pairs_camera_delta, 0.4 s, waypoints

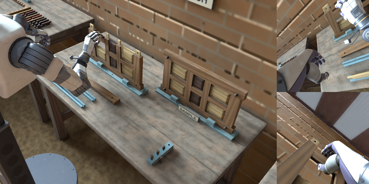R -246 -339 1709, 65 -50 57, -10 -80 -59, 25, tips 15 24 124, 21 65 125, 3 64 125, -13 62 122, -28 61 109. L -575 -277 1685, -1 76 65, -57 53 -63, 36, tips 15 -22 124, 21 -72 125, 4 -72 125, -12 -72 122, -28 -74 109. Base. Camera 1098, 1 -75 -66

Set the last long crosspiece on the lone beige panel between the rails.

R: position x=+0 y=+1 z=+1 grip=+19 thumb thumb_x=+0 thumb_y=-7 thumb_z=+0 index index_x=+0 index_y=+10 index_z=+0 middle middle_x=+0 middle_y=+11 middle_z=+0 ring ring_x=+0 ring_y=+15 ring_z=+0 little little_x=+0 little_y=+17 little_z=+0 | L: position x=+42 y=+72 z=-30 rotation rx=-1.5 ry=+7.3 rz=+6.5 grip=+1 thumb thumb_x=+0 thumb_y=+1 thumb_z=+0 index index_x=+0 index_y=+0 index_z=+0 middle middle_x=+0 middle_y=+0 middle_z=+0 ring ring_x=+0 ring_y=+0 ring_z=+0 little little_x=+0 little_y=+0 little_z=+0 | base forward=+0 left=+0 turn_left=+0.0
